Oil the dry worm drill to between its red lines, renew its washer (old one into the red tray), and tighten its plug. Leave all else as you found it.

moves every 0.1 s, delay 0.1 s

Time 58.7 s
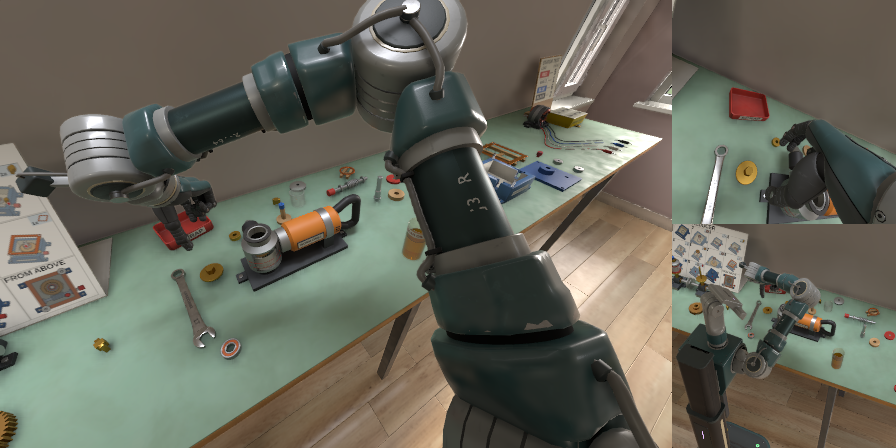C543 R433579334500600500482500598062t515508625i524585625m506585625r490541566l478539560e516511319 E470542

B459539442
B461537445
B468531454
B478521468
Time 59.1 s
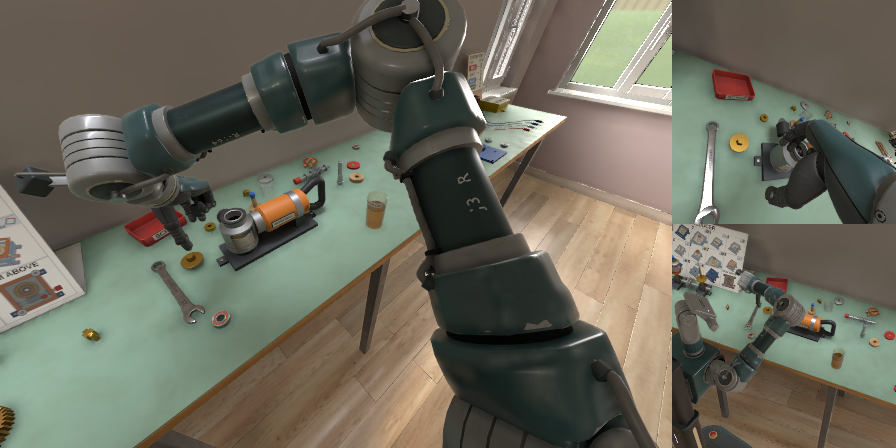C542 R432579335500600501482499598062t515508625i524585625m506585625r490541566l478539560e516511322 E470542

B491509485
hold
hold
hold
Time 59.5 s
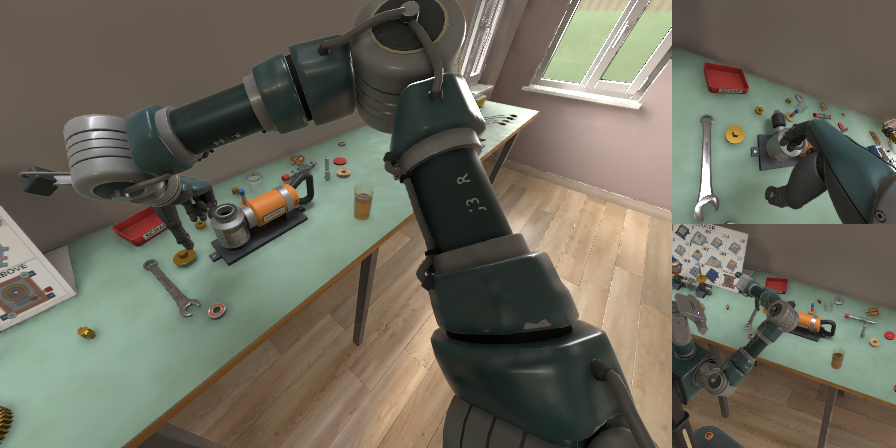C543 R433579335500600500482500598062t515508625i524585625m506585625r490541566l478539560e518512319 E470542

hold
hold
R499499497500500500500
hold
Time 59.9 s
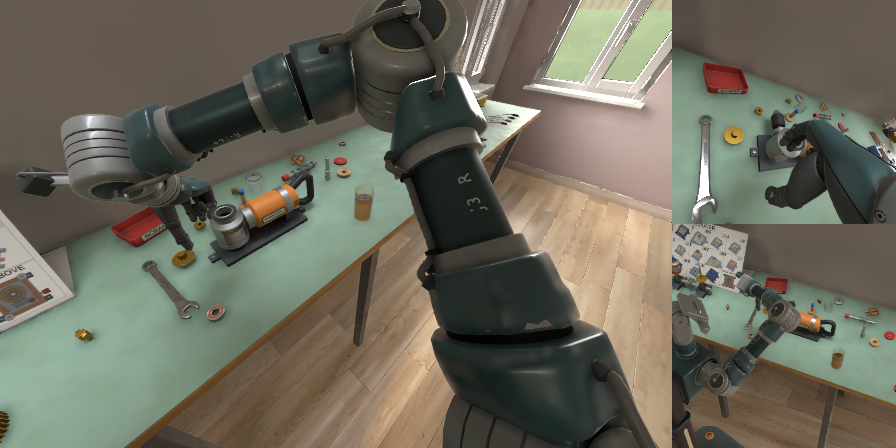C543 R433579335500600500482500598062t515508625i524585625m506585625r490541566l478539560e518511319 E470542

hold
hold
R501487499t500498500i500503500m500503500
R506477501501503502500t500492500i500508500m500509500
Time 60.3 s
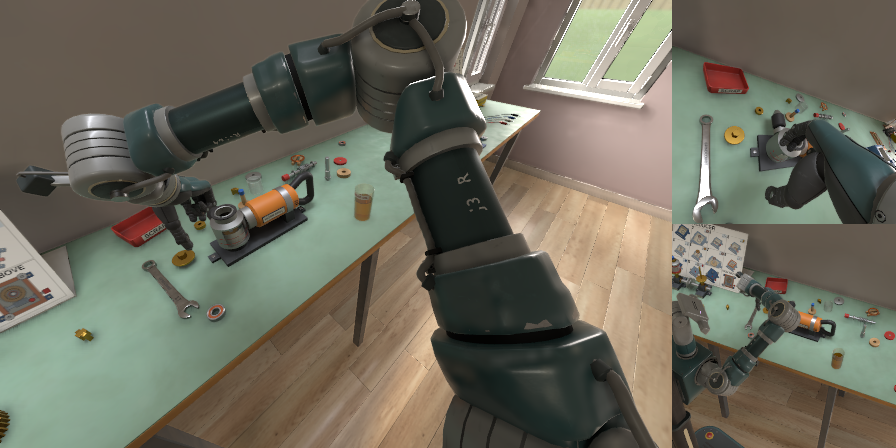C543 R433579335500600500482500598062t515508625i524585625m506585625r490541566l478539560e518511319 E470542

R522483506504509507500t500491500i500510500m500510500
R538497512507515511500i500507500
R548506516509519513500
R550509516509520514500
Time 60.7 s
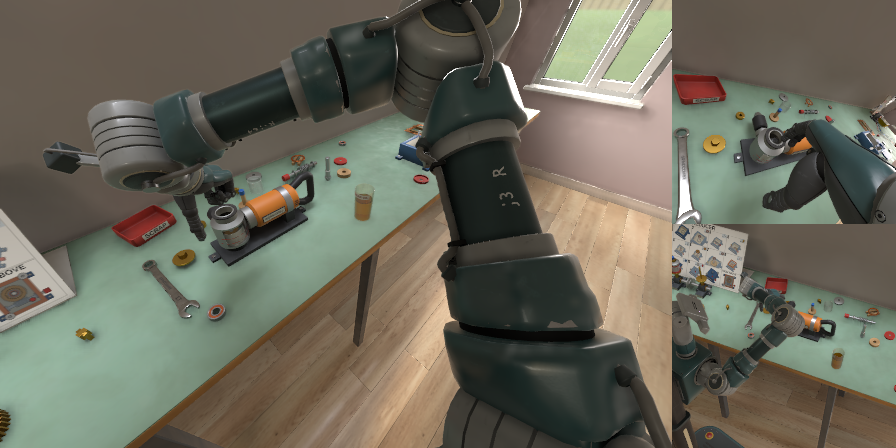C543 R443574339489599508498492600080t515499625i524595626m506595625r490541566l478539560e527509319 E470542

R549511516509521514500e538505503
R549511516510521514500e536507502
R549511515510521514500e535511503
R549510515509521515500e535515504
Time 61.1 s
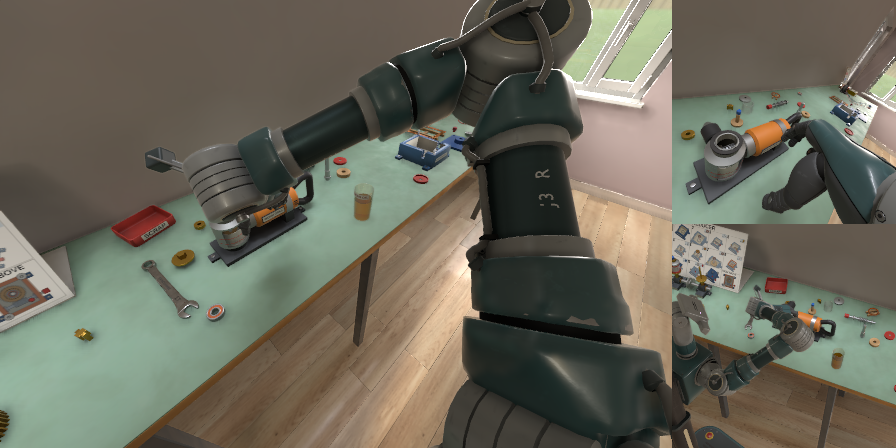C543 R464578347474593527530481593081t515499625i524595626m506595625r490541566l478539560e544510320 E470542

R548510516509521515500e533519504
R548511516509521514500e532520503
R547512516509520514500e531521501
R547511516510521514500e531523501
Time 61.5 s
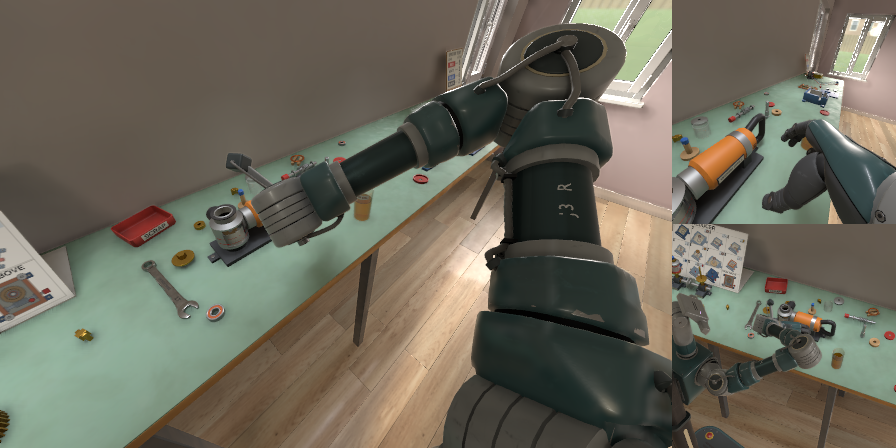C543 R484583355466581548561480577081t515499625i524595626m506595625r490541566l478539560e558518321 E470542

R547511516510521514500e530524499
R547511516509521515500e530524497
R547512516509521515500e530525495
R546511516509520514500e532533494
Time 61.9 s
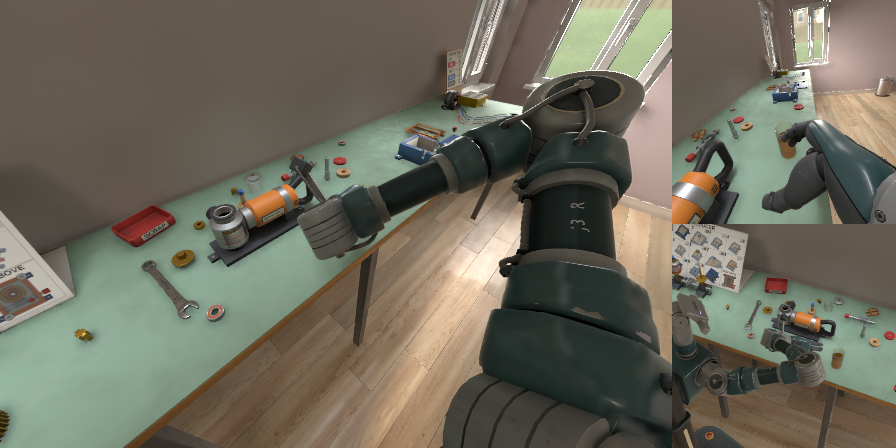C543 R505587363468566568584487552081t515499625i524595626m506595625r490541566l478539560e571528320 E470542

R540510514509518512500e528532494
R534508512507516511500e521522493
R523505508505511508500
R514503504503507504500
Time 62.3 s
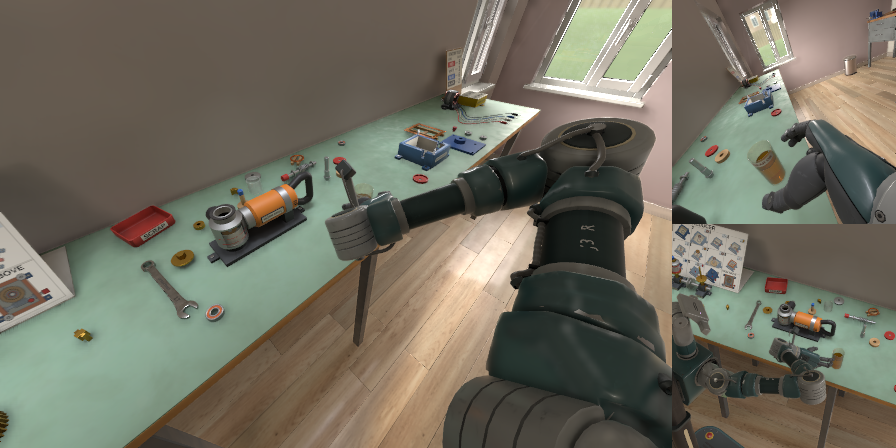C543 R521591369476552582596498529081t515499625i524595626m506595625r490541566l478539560e581539318 E470542

R506501501
hold
hold
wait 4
R500499499
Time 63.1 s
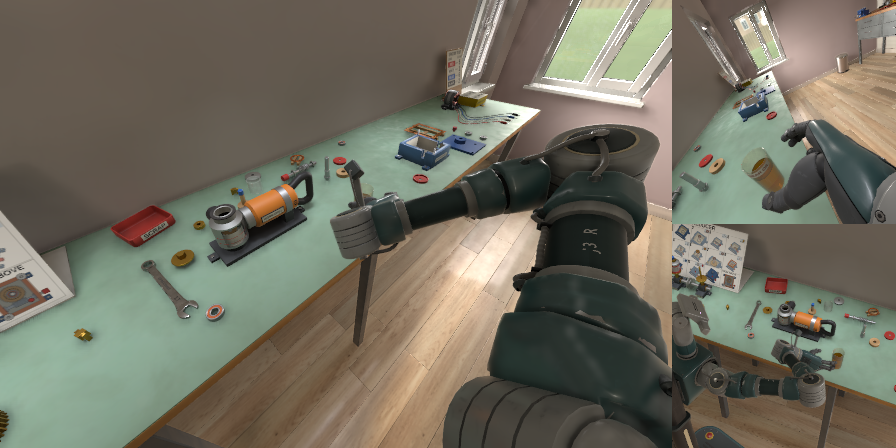C543 R524591370479550584597500525081t515499625i524595626m506595625r490541566l478539560e583540317 E470542

R500500500t500502500i500498500m500497500
R500503503501500501500t500504500i500496500m500495500
R499506508t500504500i500496500
R499510516t500504500i500496500m500495500e498509503
R498514521t500504500i500496500e496512505
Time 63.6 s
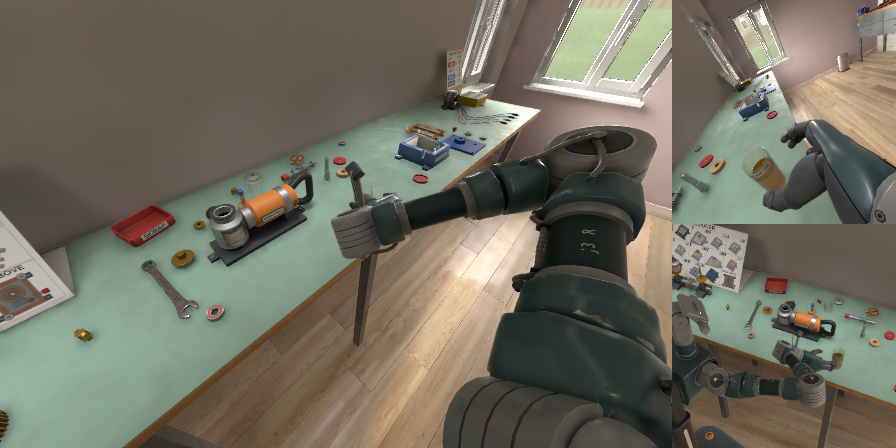C543 R524592372478550584597500525074t515502625i524592626m506591625r490541566l478539560e583541317 E470542

R497515522t500502500i500499500m500499500
R495514521500500500500t500509500i500496500m500495500r500500498l501500498
R495511518t500501500i500499500m500499500r500499500l501500500
R496509514t500508500i500495500m500495500r500500499l500500499
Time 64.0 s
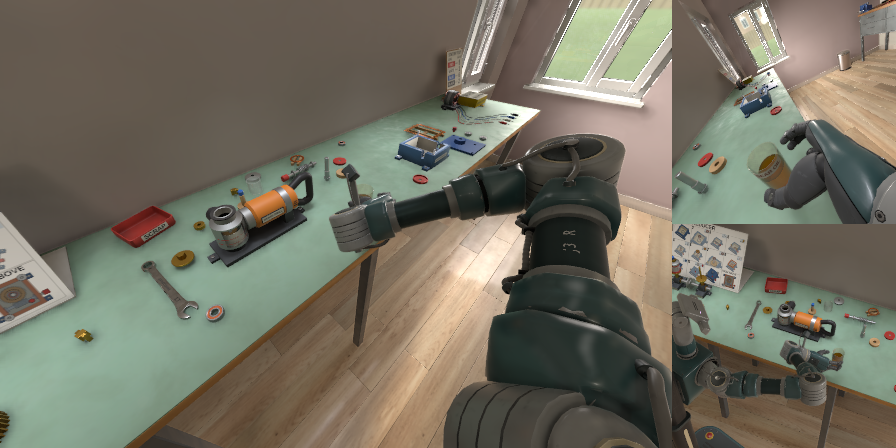C543 R523599382478550584597500525067t515506625i524589626m506588625r490541566l479539559e580544320 E470542

R497505509t500497500i500500499m500502500r500500501l500500501
R498503505i500501500r500500501
Ri500502500
hold
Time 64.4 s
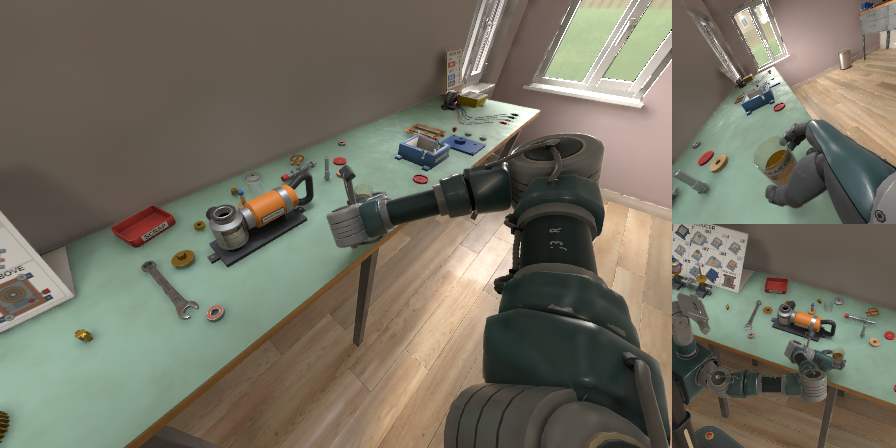C543 R522602387478550584597500525063t515508625i524586625m506586625r490540566l479539559e577545322 E470542

Rt500502500i500496500m500497500
Rt500504500i500495500m500495500
R499499499i500495500
Rt500504500i500495500m500495500
Rt500504500i500495500m500495500
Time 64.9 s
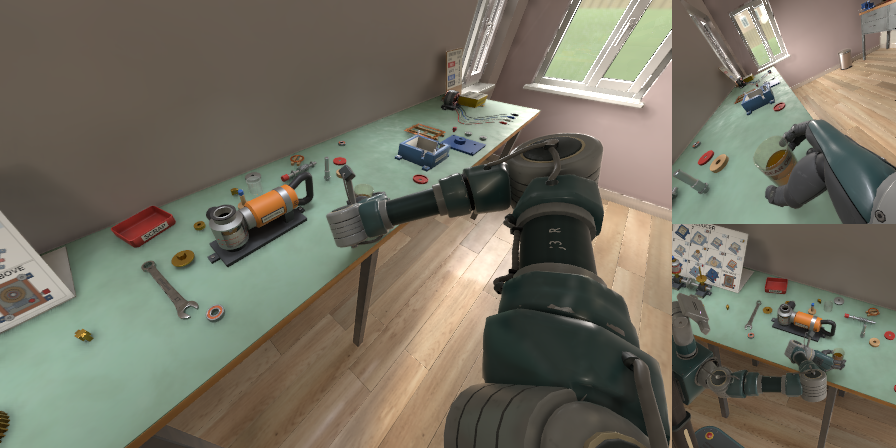C543 R522602387478550584597500525059t515509625i524583625m506583625r490540566l479539560e577545322 E470542

Ri500495500m500495500
Rt500504500i500495500m500495500
Rt500504500i500495500m500495500
Rt500504500i500495500m500495500
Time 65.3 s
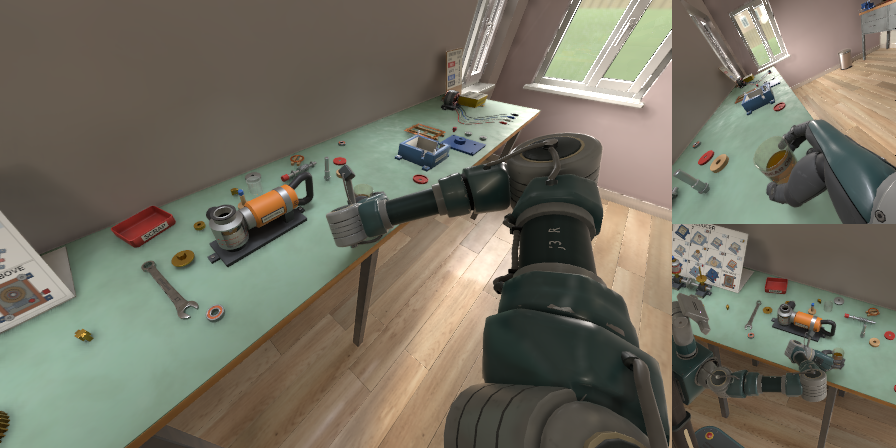C543 R522602387478550584597500525049t515513625i524577625m506577625r490540566l479539560e577545322 E470542

Ri500498500m500498500
Rt501513498i499496499m500496498r500500498l500500498
Rt501521496i499492498m500492497r500500497l501500497
Rt501523496i499490498m500491497
R500499499t501522496i499488498m500488497r500500497l501501497
Rr500500497
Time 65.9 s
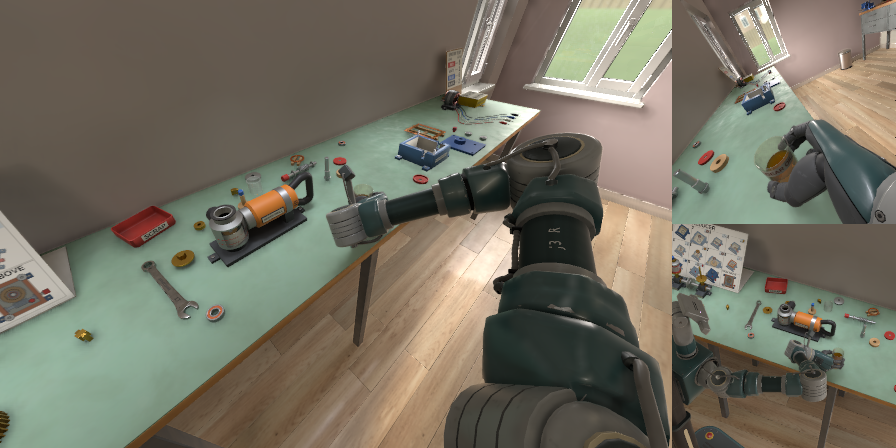C543 R522602387478550584597500525045t515516624i524576625m506576625r490540564l479539557e577545322 E470542

Rt502522496l500500498
Rr500500497l500500498
R499500499
Rr500501497l500501498
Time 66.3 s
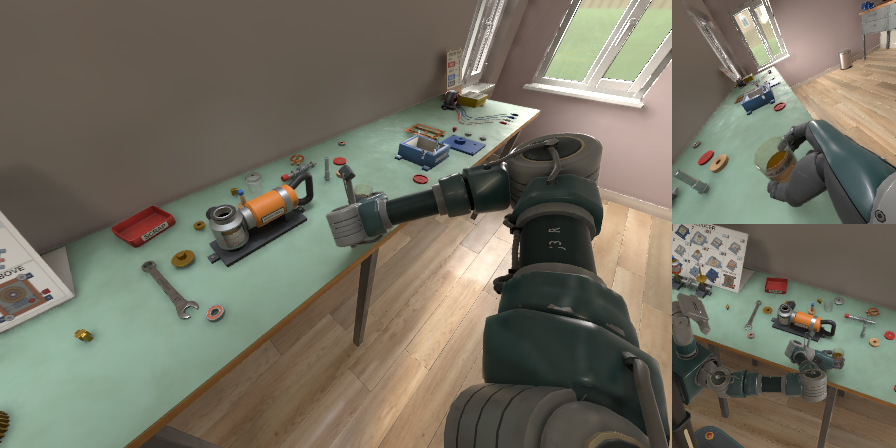C543 R522602387478550584597500525045t515516624i524575625m506576625r490540561l479540555e577545322 E470542

hold
hold
R500494499r500501498l500501498
R500487499
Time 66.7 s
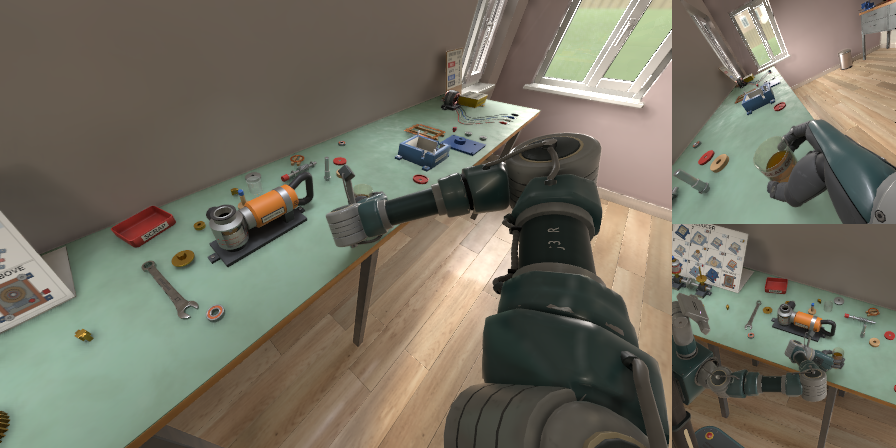C543 R522602387478550584597500525045t515516624i524575625m506576625r490541558l479541553e577545322 E470542

R500476498
R499468497r499501499
R495460496500497500500
R490457495500494500500e511487490
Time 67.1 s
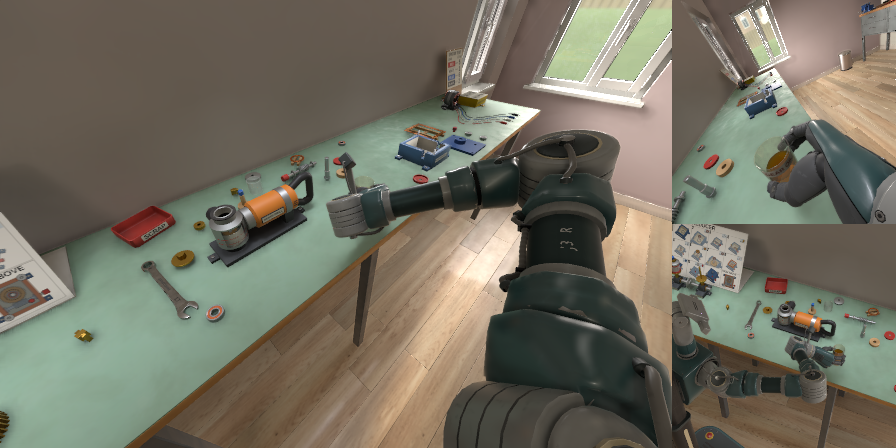C543 R522594387478550584597500525045t515516624i524575625m506576625r490542556l478541551e579543320 E470542

R484462492501489500500e510488490
R479470490501486500500
R476478488500483500500
R473484487500482500500
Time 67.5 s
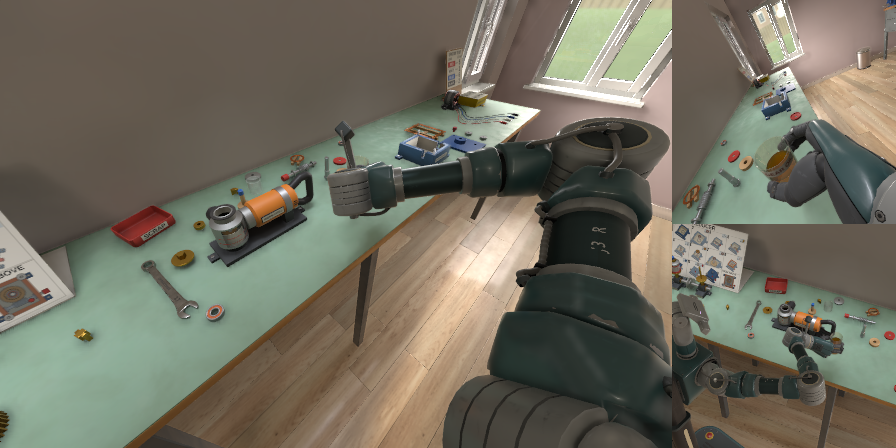C543 R515579384467550580592500538045t515516624i524575625m506576625r490542556l478541551e583538316 E470542

R472488487500482500500
R471488487501481500500e509507495
R471488487500481499500e508508496
R472489487500482498500e505502497
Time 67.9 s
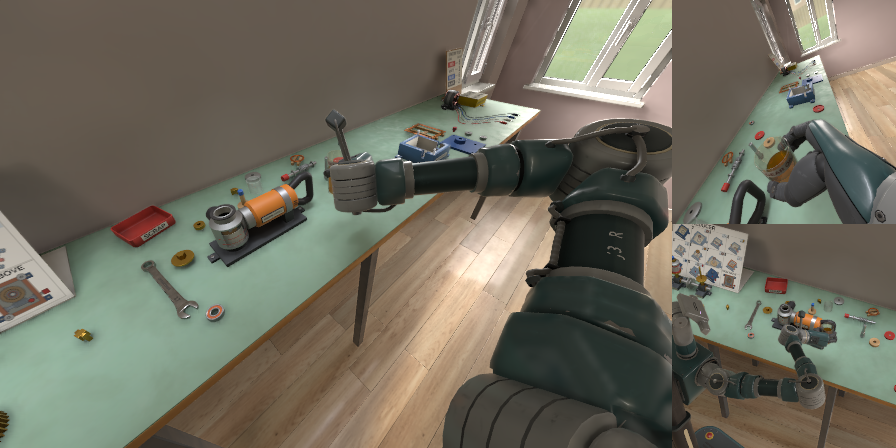C543 R503573379447550569579500561045t515516624i524575625m506576625r490542556l478541551e586538314 E470542

R470489487499483497500
R468491486499484495500
R466494485498486493500
R465496485497487491500
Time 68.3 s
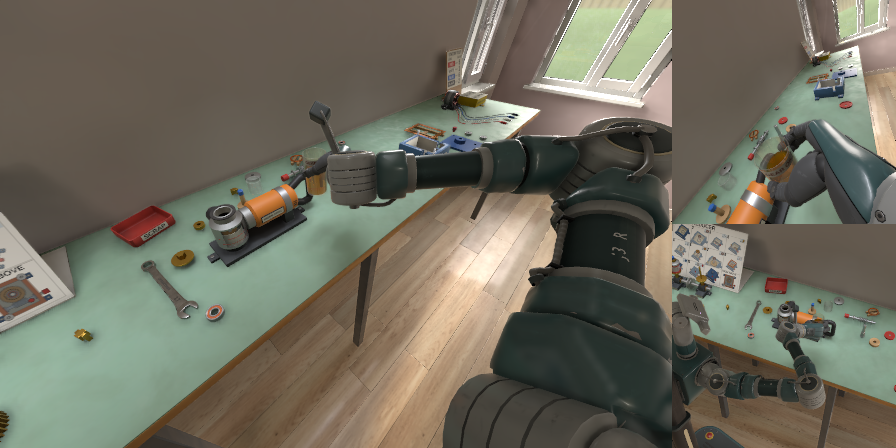C543 R489569374434554553561498579045t515516624i524575625m506576625r490542556l478541551e585537315 E470542

R464497485497488488500
R463498484497489486500e470477510
R462499483497490485500e465476510
R462500483496490485500e462476508
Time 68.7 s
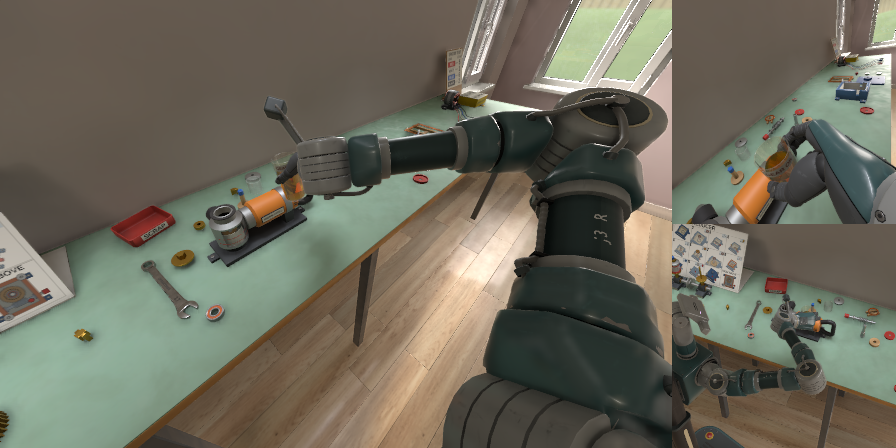C543 R474568368436567538546493589045t515516624i524575625m506576625r490542556l478541551e574529319 E470542

R463501485496490485500e461478506
R464502486497491485500
R468504488497493484500
R473506491498495483500
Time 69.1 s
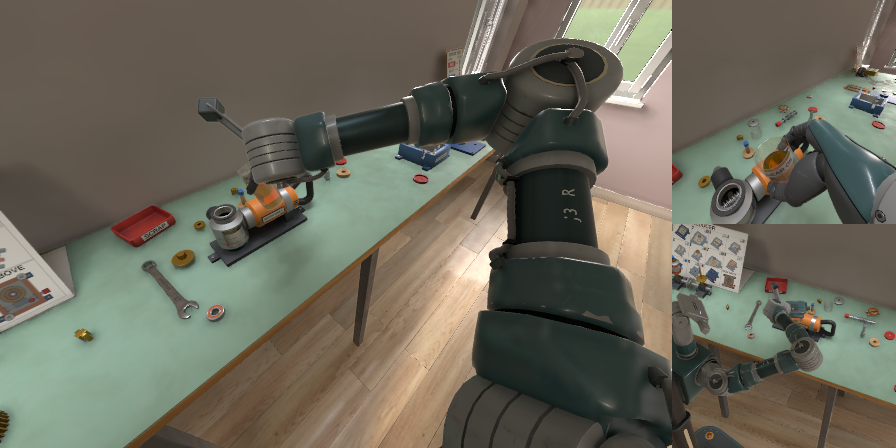C543 R459570361448581526531490595045t515516624i524575625m506576625r490542556l478541551e557520322 E470542

R479508494498496483500
R484511496499498482500
R488512498499499484500
R490510499500500486500
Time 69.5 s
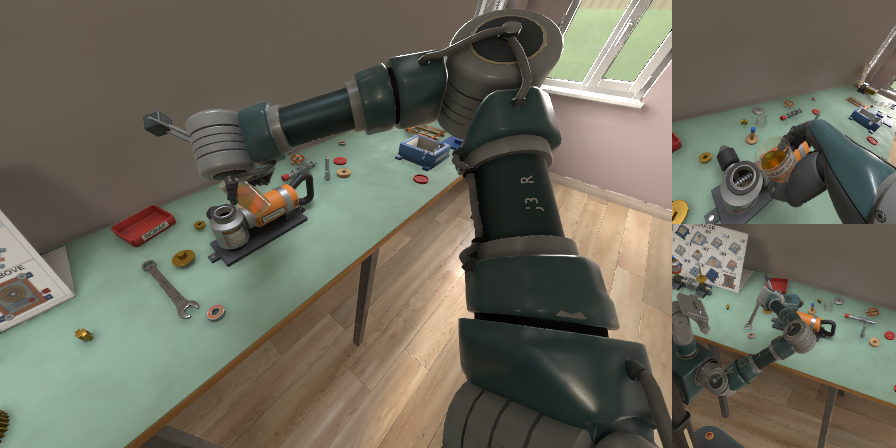C543 R451574359469593520522487597045t515516624i524575625m506576625r490542556l478541551e541515323 E470542

R494506499500500490500
R496504498500500494500
hold
R500500499
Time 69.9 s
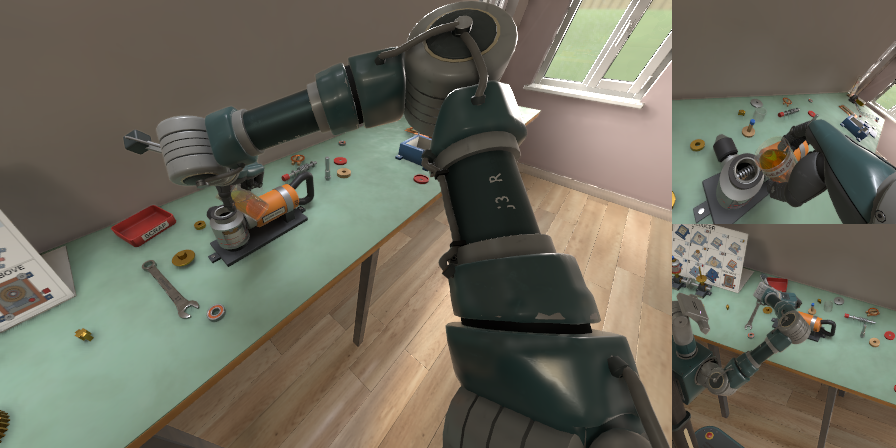C543 R448578359483597519519484597045t515516624i524575625m506576625r490542556l478541551e532514322 E470542

hold
hold
hold
hold
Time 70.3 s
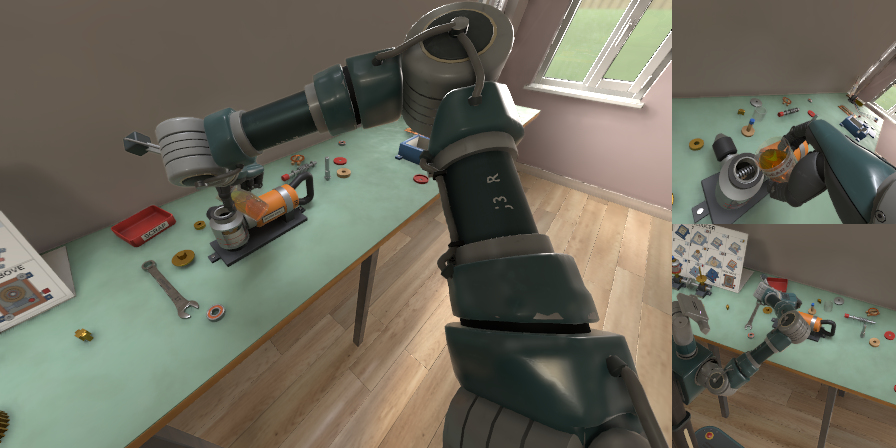C543 R448578359484597519520484597045t515516624i524575625m506576625r490542556l478541551e531514322 E470542

hold
hold
R498505498500500495500
R496510497500500490500
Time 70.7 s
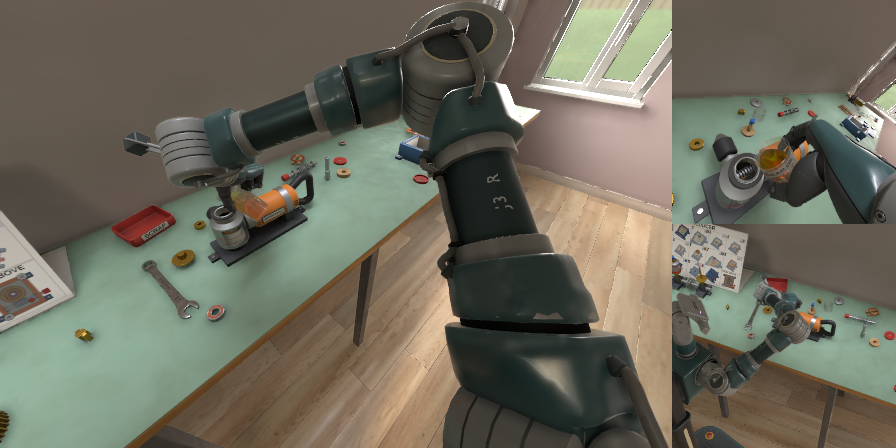C543 R448578359484597519520484597045t515516624i524575625m506576625r490542556l478541551e532514322 E470542

R495508497499500488500
R496502498499500489500
R498498499500500491500
R498498499500500492500
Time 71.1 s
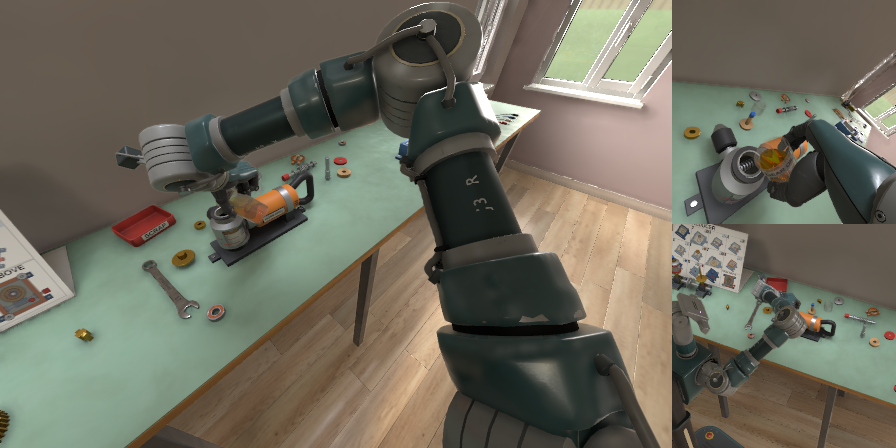C543 R447581358498598518517483597045t515516624i524575625m506576625r490542556l478541551e524514321 E470542

R498498499500501493500
R498499498500500494500
R498499498500500495500
R499499499500500495500
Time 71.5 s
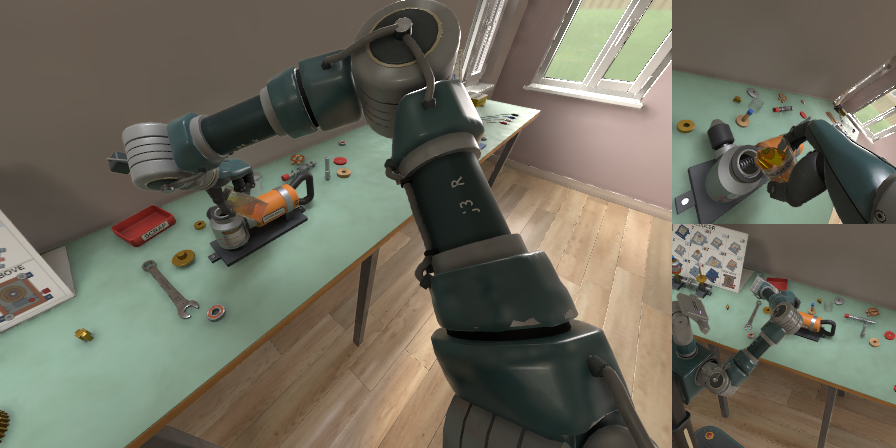C543 R447581358508598517515481597045t515516624i524575625m506576625r490542556l478541551e519514320 E470542

R499498499500500494500
R499498498500500494500
R498498498500500495500
R498499499500500495500
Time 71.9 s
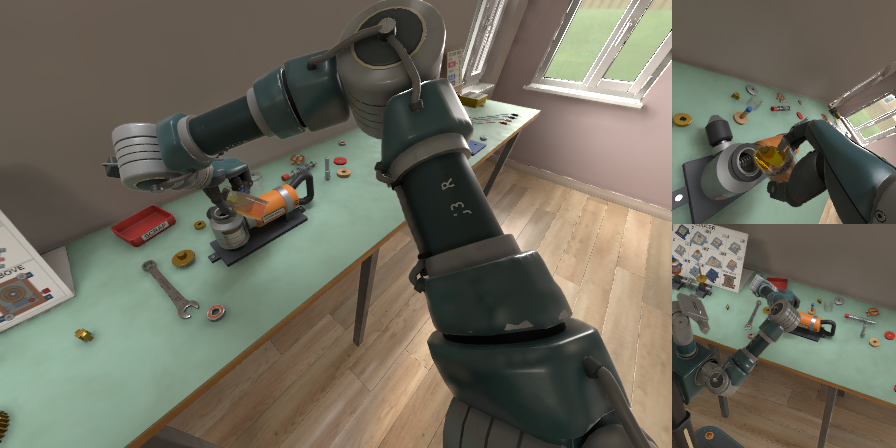C543 R447580358516597517514481597045t515516624i524575625m506576625r490542556l478541551e515514319 E470542

R498499499500500494500
R499499499500500494500
R498498498500500495500e493507502
R499498498500500495500e494509503
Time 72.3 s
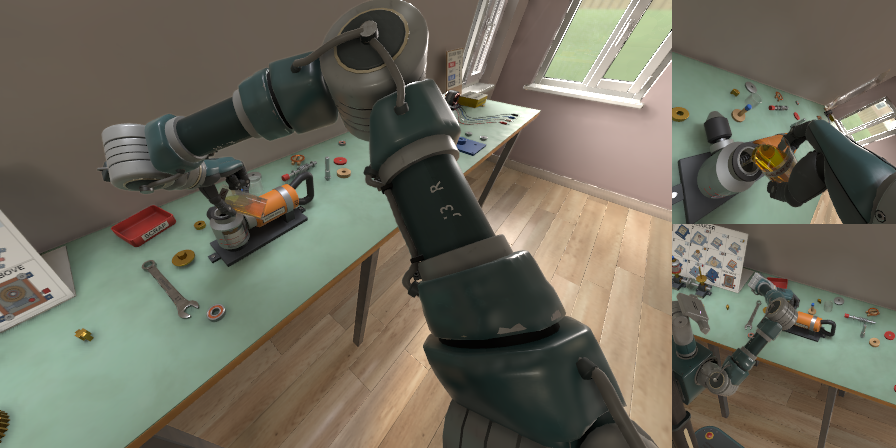C543 R447580359524596516512480597045t515515624i524575625m506576625r490542556l478541551e512514318 E470542

R499499499500500495500e493507501
R499499499500500494500
R498498499500500495500
R498498498500500495500
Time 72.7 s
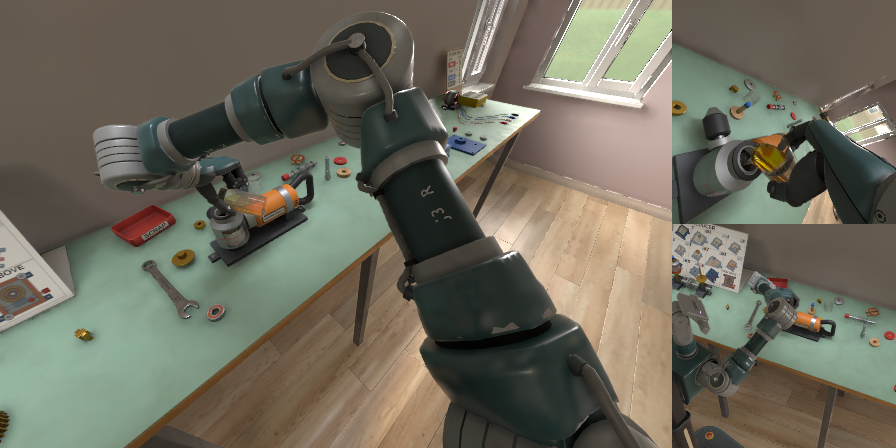C543 R447580359531594516511480597045t515515624i524575625m506576625r490542556l478541551e509516318 E470542

R499499499500500495500
R499499499500500495500
R499499498500500495500
R499498498500500495500
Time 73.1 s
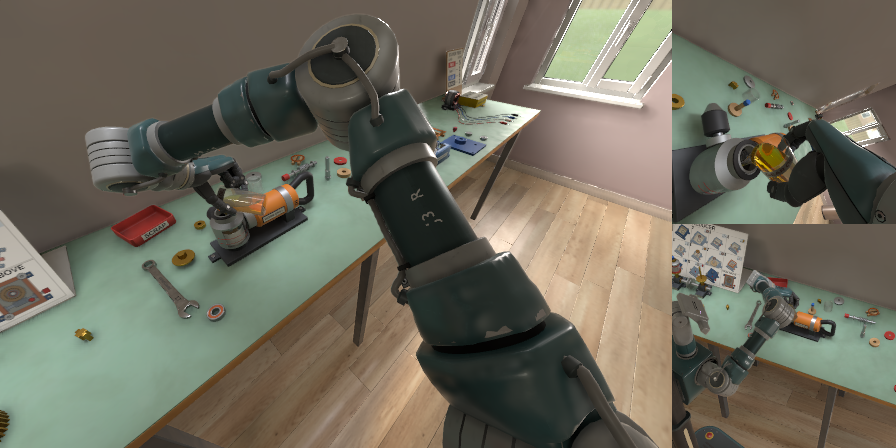C543 R446580359538591516510479597045t515515624i524575625m506576625r490542556l478541551e506517317 E470542

R498499498500500495500
R498499499500500495500
R499499499500500495500
R499499499500500495500
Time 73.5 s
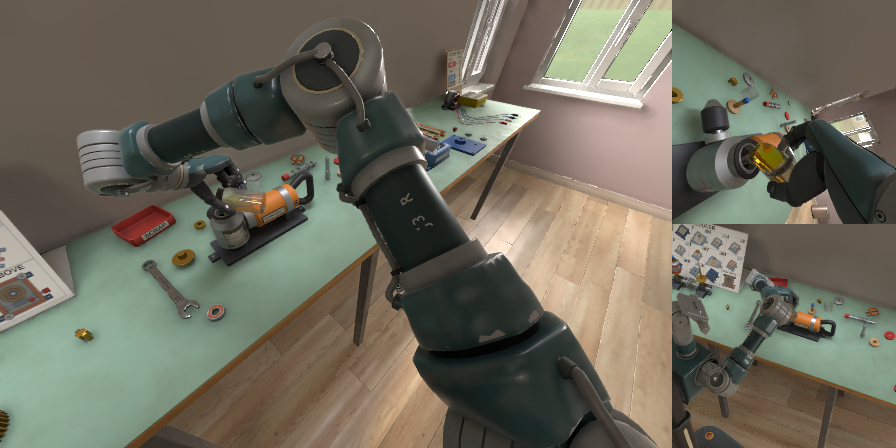C543 R446579359544588515508479597045t515515624i524575625m506576625r490542556l478541551e502517316 E470542

R499499498500500496500
R499499498500500496500
hold
hold
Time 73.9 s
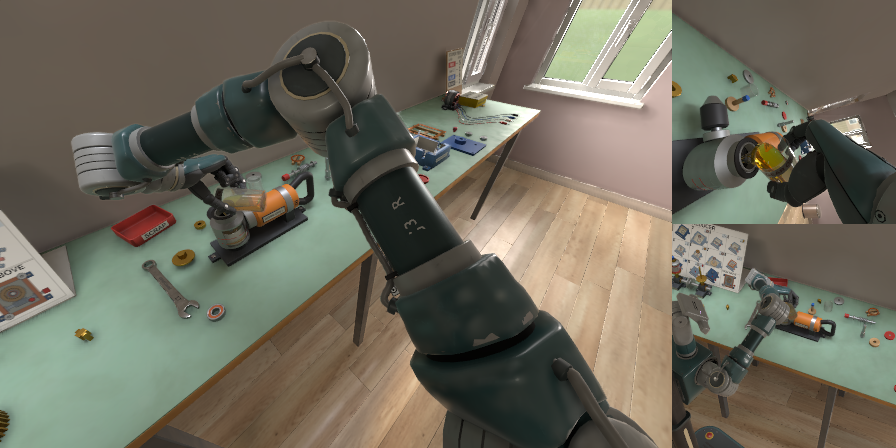C543 R446579359550586515507479598045t515515624i524575625m506576625r490542556l478541551e500518315 E470542

hold
hold
hold
hold
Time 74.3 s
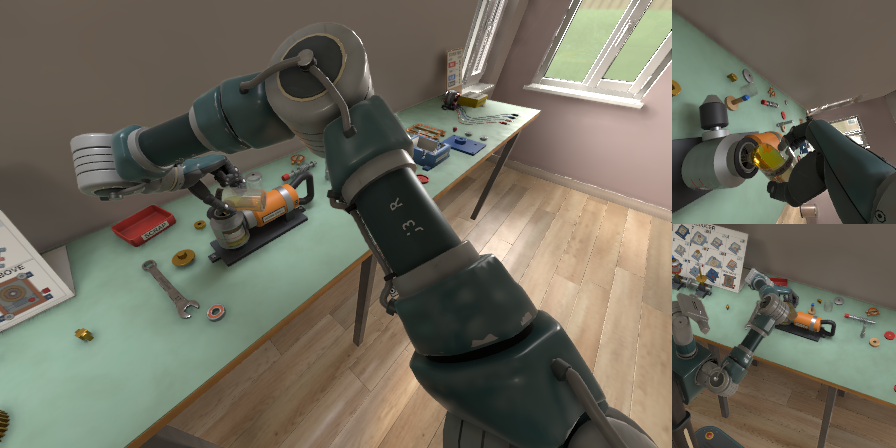C543 R446579359550585515507479598045t515515624i524575625m506576625r490542556l478541551e499518315 E470542

hold
hold
hold
hold
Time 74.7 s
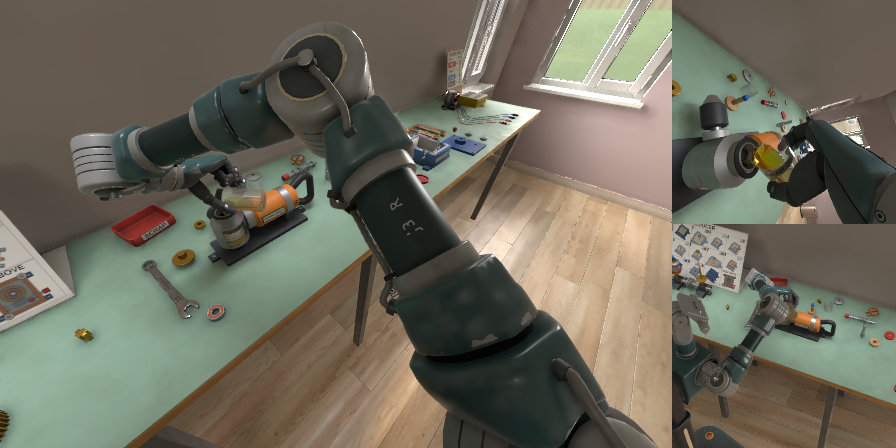C543 R446579359550585515507479598045t515515624i524575625m506576625r490542556l478541551e499518315 E470542

hold
hold
hold
hold
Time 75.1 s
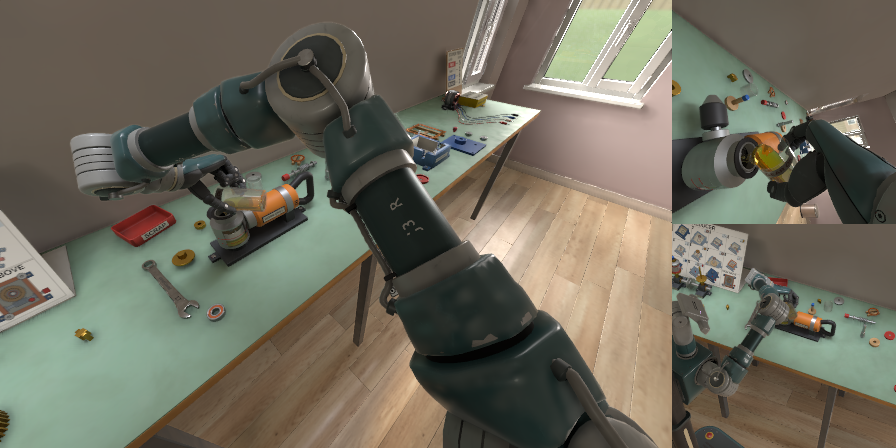C543 R446579359550585515507479598045t515515624i524575625m506576625r490542556l478541551e499518315 E470542

hold
hold
hold
hold
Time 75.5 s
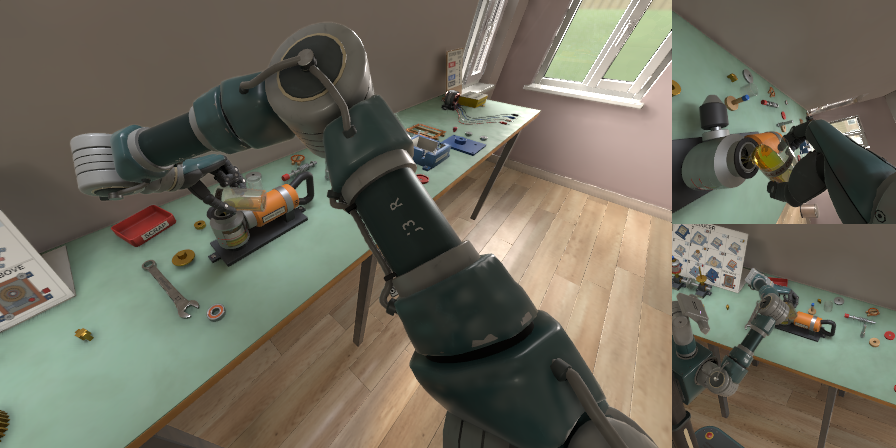C543 R446579359550585515507479598045t515515624i524575625m506576625r490542556l478541551e499518315 E470542

hold
hold
hold
hold
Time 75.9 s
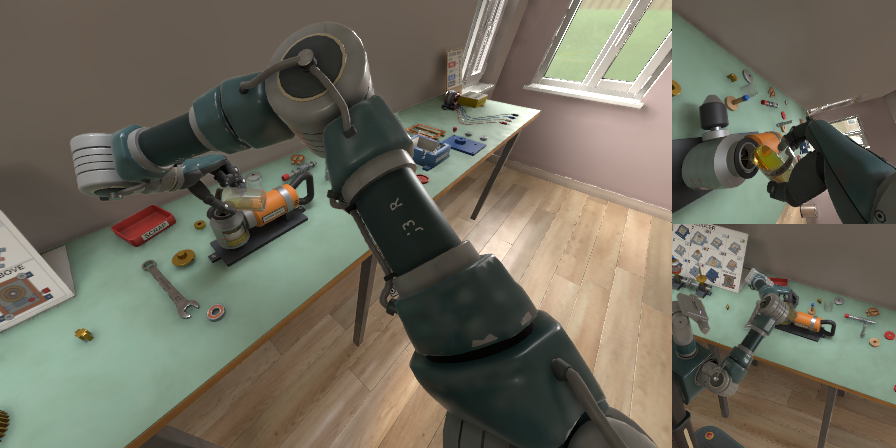C543 R446579359550585515507479598045t515515624i524575625m506576625r490542556l478541551e499518315 E470542

hold
hold
R500500499500500503500
R501500498500500507500
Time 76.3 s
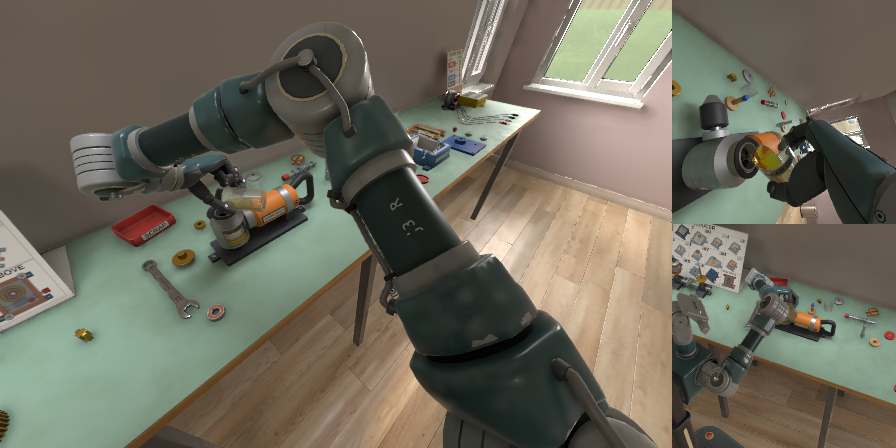C543 R446579359550585515507479598045t515515624i524575625m506576625r490542556l478541551e499518315 E470542

R503500498501500512500
R504500499501500516500
R504500499501500519500
R503501498501500519500
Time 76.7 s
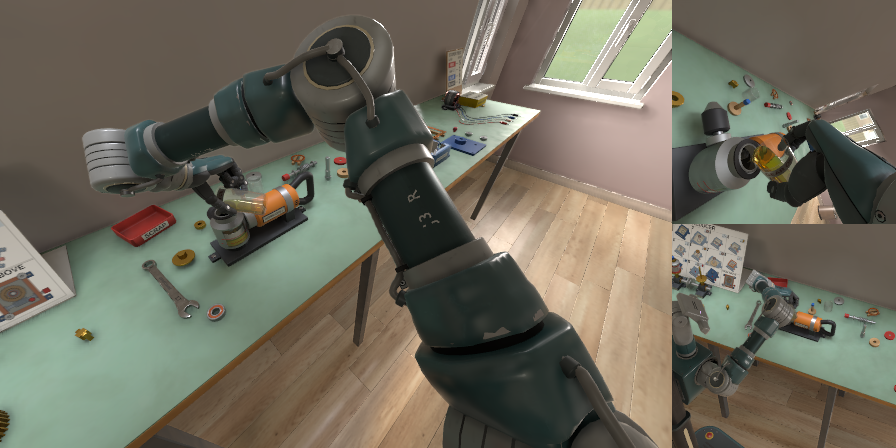C543 R447580359536592516510479597045t515515624i524575625m506576625r490542556l478541551e507516318 E470542

R503501498501500519500
R503501498501500519500
R505501498501500519500
R506500498501500519500
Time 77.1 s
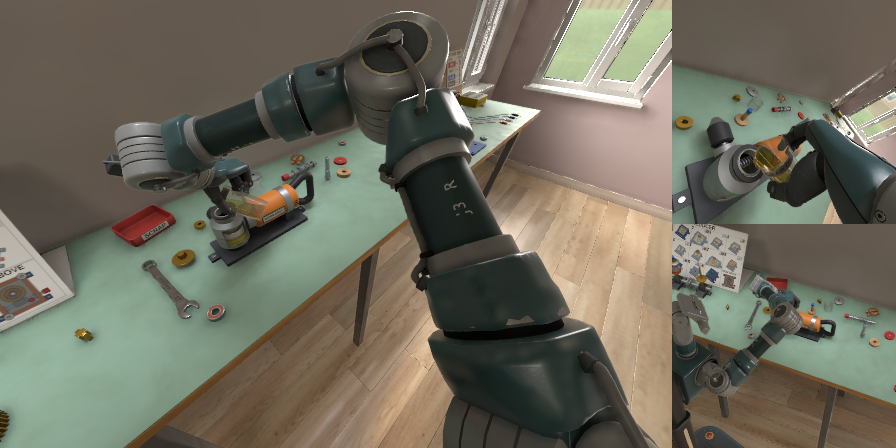C543 R447581359509598518515481597045t515515624i524575625m506576625r490542556l478541551e519516322 E470542

R507496498501500519500
R508491498501500519500
R510486498501500519500
R512482498501500519500
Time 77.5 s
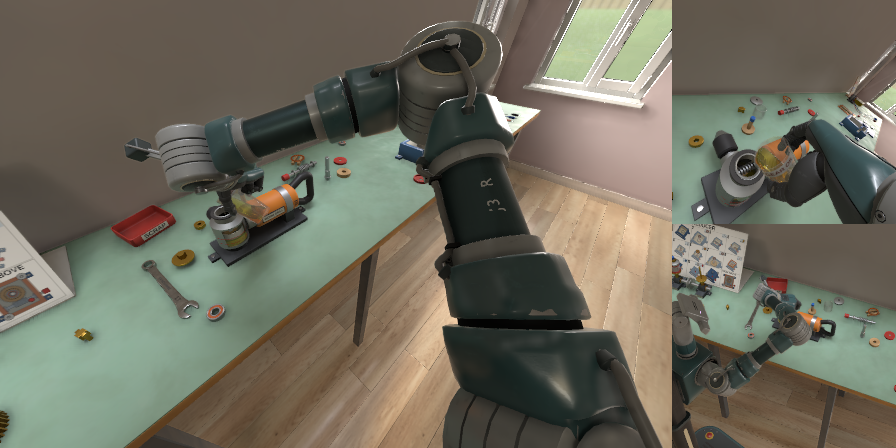C543 R449579358482596519520484597045t515515624i524575625m506576625r490542556l478541551e533518324 E470542

R516481500501501518500
R519483502501502518500
R524488505502504517500
R529491508503507517500e542513495
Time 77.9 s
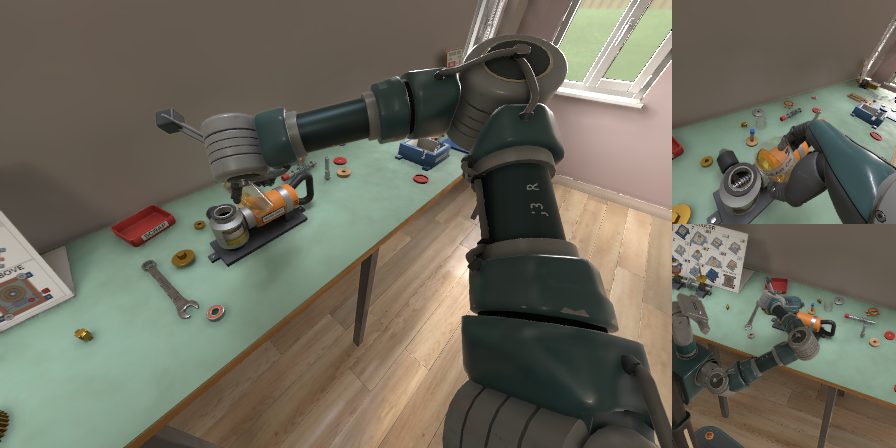C543 R454572359457587522525489596045t515515624i524575625m506576625r490542556l478541551e550521324 E470542

R534495511504509516500
R537497512504509515500
R539499514503510515500
R539499514503511515500
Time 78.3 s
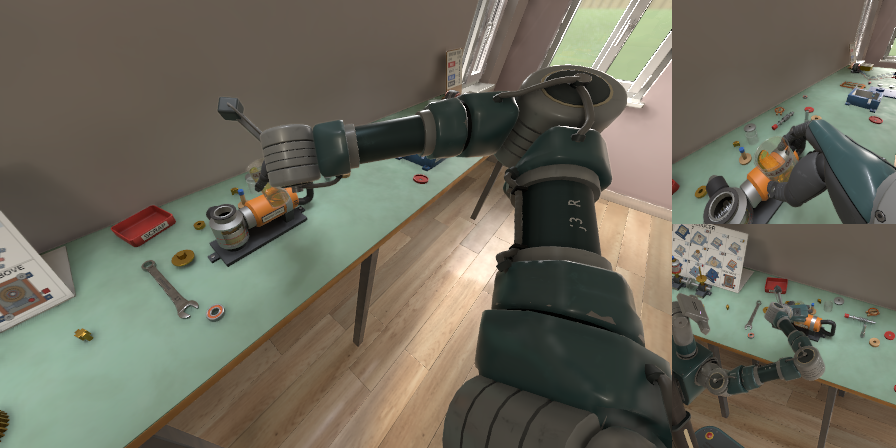C543 R467569364440574532538491592045t515516624i524575625m506576625r490542556l478541551e568528322 E470542

R537500514504511514500
R536501513504512513500e530519487
R535502513503513511500
R533504512502514508500
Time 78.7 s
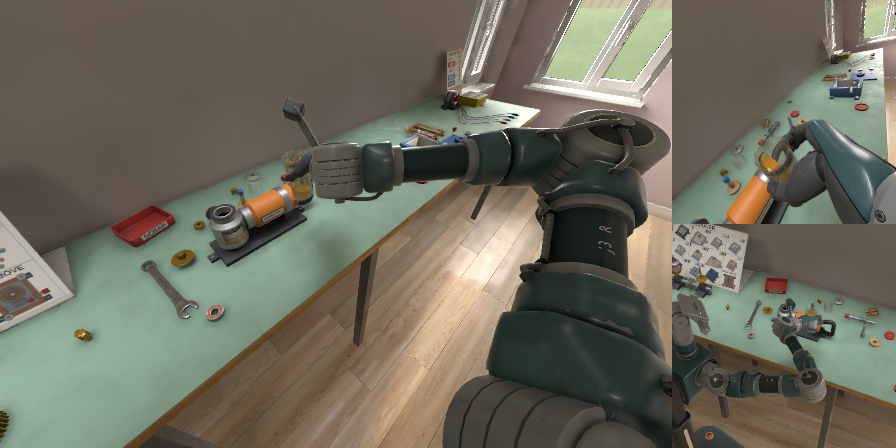C543 R483569371433558546554496584045t515516624i524575625m506576625r490542556l478541551e582537317 E470542

R532507512502516505500
R530508511502517503500
R529509510501518502500
R528511511500519501500
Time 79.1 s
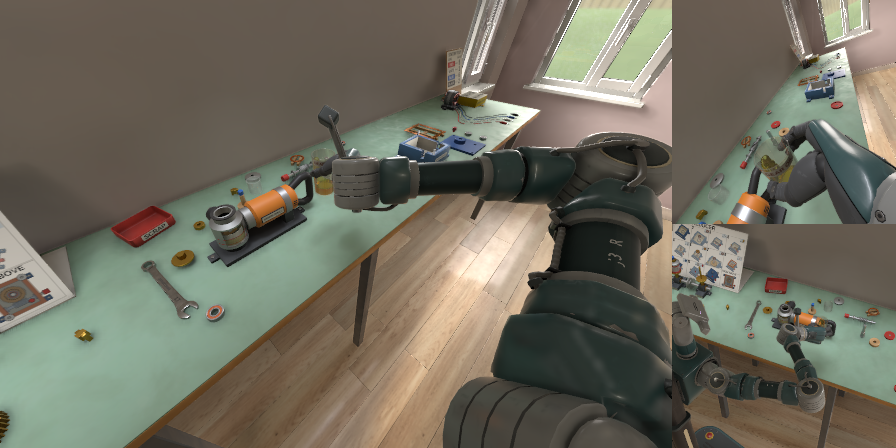C543 R498571377440550562572499570045t515516624i524575625m506576625r490542556l478541551e587542314 E470542

R528511511500519500500e493499504
R527512511500519499500
R526512510500519500500
R525518510500518500500
